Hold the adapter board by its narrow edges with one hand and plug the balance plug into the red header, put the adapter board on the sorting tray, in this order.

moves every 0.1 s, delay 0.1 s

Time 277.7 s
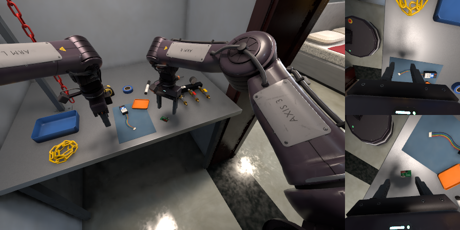C545 R495617376495599490413500550063e539532319 L438610353500600500467501594036e419520283

R499506502500500501495 L524516512500534500492e525516517
R499507501 L524516511500534500500e525517516
R499507501499499500500 L523516511501534500500e523519514
R499508501499500500500 L519517509501530500500e522521513
R498510500 L515517507500524500500e520519510
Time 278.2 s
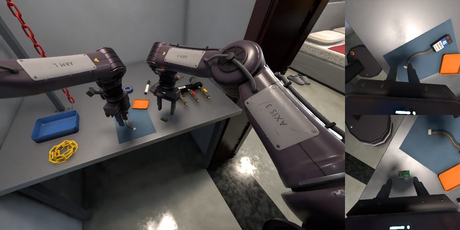C545 R494621378494599488413500549058e534536318 L451619360500600500531500595026e430528290

R500510499 L511514505500516500500e516517508
R501509498500500501497 L507511502501510500497e510514506
R501507498 L503508500501504500497e506511504
R501505498500500500500 L501506498500501500497e504510503
hold
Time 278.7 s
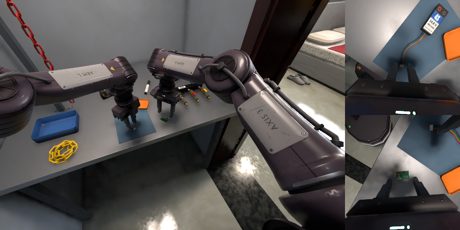C545 R493626379493599488413500549058e533540319 L455626362500600500551500586023e434534292

L499500498
hold
R501500496
hold
hold
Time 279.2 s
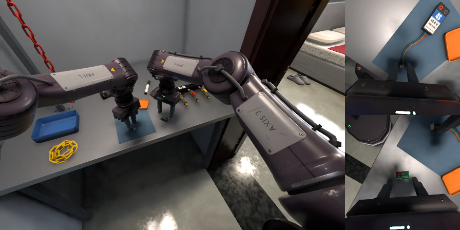C545 R493627379493599488413500549055e533540319 L455627362500600500551500586023e434534292

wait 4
R501499497 L500499497
L500499496
hold
R501499497
hold
hold
R501501497 L500500498
